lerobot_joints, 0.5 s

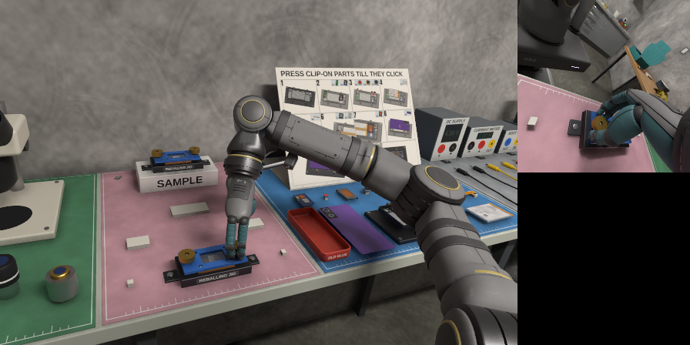R joints 61 81 104 88 -43 102 -82, 426 -4 39, 0 1 -100, -51 86 1, 25, tips 12 20 105, 20 58 105, 5 57 105. Torso joints 336. Base. Camera 107 358 407, 57 -70 -43, -75 -65 7
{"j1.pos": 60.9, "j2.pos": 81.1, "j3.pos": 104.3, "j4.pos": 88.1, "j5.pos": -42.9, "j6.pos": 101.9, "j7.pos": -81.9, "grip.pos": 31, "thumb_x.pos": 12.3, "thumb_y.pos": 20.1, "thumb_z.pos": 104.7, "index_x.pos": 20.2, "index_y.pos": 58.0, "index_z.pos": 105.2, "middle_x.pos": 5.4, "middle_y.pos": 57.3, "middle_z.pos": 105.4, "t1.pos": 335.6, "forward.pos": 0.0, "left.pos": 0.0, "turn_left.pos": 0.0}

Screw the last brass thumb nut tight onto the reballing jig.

{"j1.pos": 57.1, "j2.pos": 76.8, "j3.pos": 99.9, "j4.pos": 83.6, "j5.pos": -39.5, "j6.pos": 106.6, "j7.pos": -93.6, "grip.pos": 20, "thumb_x.pos": 12.7, "thumb_y.pos": 24.4, "thumb_z.pos": 103.9, "index_x.pos": 19.8, "index_y.pos": 50.9, "index_z.pos": 105.4, "middle_x.pos": 5.4, "middle_y.pos": 53.6, "middle_z.pos": 104.9, "t1.pos": 335.4, "forward.pos": 0.0, "left.pos": 0.0, "turn_left.pos": 0.0}
